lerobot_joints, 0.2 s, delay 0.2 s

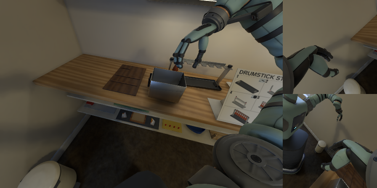R joints 77 106 -34 104 -68 114 115, 335 -305 1218, -24 9 -97, 35 94 0, 38, tips 13 14 104, 20 65 106, 5 65 106. L joints 146 86 -107 127 -138 113 -108, 462 278 1181, 25 2 -97, -71 -68 -20, 36, tips 13 -15 104, 20 -64 105, 5 -64 105. Torso joints 220. Base. Head -27 36. Camera 151 -35 1348, 62 -37 -69, -45 -89 7
{"right_j1.pos": 77.2, "right_j2.pos": 106.1, "right_j3.pos": -34.4, "right_j4.pos": 103.6, "right_j5.pos": -67.6, "right_j6.pos": 114.2, "right_j7.pos": 115.3, "right_grip.pos": 47, "right_thumb_x.pos": 12.6, "right_thumb_y.pos": 14.1, "right_thumb_z.pos": 104.5, "right_index_x.pos": 19.6, "right_index_y.pos": 64.7, "right_index_z.pos": 105.8, "right_middle_x.pos": 5.5, "right_middle_y.pos": 64.6, "right_middle_z.pos": 105.6, "left_j1.pos": 145.6, "left_j2.pos": 85.7, "left_j3.pos": -107.4, "left_j4.pos": 127.0, "left_j5.pos": -138.4, "left_j6.pos": 112.7, "left_j7.pos": -108.2, "left_grip.pos": 45, "left_thumb_x.pos": 12.7, "left_thumb_y.pos": -15.0, "left_thumb_z.pos": 104.1, "left_index_x.pos": 20.1, "left_index_y.pos": -63.7, "left_index_z.pos": 104.9, "left_middle_x.pos": 5.2, "left_middle_y.pos": -63.6, "left_middle_z.pos": 104.9, "t1.pos": 220.2, "forward.pos": 0.0, "left.pos": 0.0, "turn_left.pos": 0.0, "pan.pos": -26.9, "tilt.pos": 35.9}

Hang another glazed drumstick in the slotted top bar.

{"right_j1.pos": 77.1, "right_j2.pos": 106.3, "right_j3.pos": -34.4, "right_j4.pos": 103.5, "right_j5.pos": -67.5, "right_j6.pos": 114.2, "right_j7.pos": 114.9, "right_grip.pos": 47, "right_thumb_x.pos": 12.6, "right_thumb_y.pos": 13.8, "right_thumb_z.pos": 104.5, "right_index_x.pos": 19.6, "right_index_y.pos": 64.8, "right_index_z.pos": 105.8, "right_middle_x.pos": 5.5, "right_middle_y.pos": 64.7, "right_middle_z.pos": 105.5, "left_j1.pos": 145.7, "left_j2.pos": 85.5, "left_j3.pos": -107.4, "left_j4.pos": 127.0, "left_j5.pos": -138.3, "left_j6.pos": 112.9, "left_j7.pos": -108.1, "left_grip.pos": 45, "left_thumb_x.pos": 13.2, "left_thumb_y.pos": -14.9, "left_thumb_z.pos": 104.2, "left_index_x.pos": 20.2, "left_index_y.pos": -64.2, "left_index_z.pos": 105.3, "left_middle_x.pos": 4.9, "left_middle_y.pos": -63.4, "left_middle_z.pos": 105.0, "t1.pos": 220.2, "forward.pos": -2.9, "left.pos": -49.4, "turn_left.pos": -1.4, "pan.pos": -26.9, "tilt.pos": 35.9}
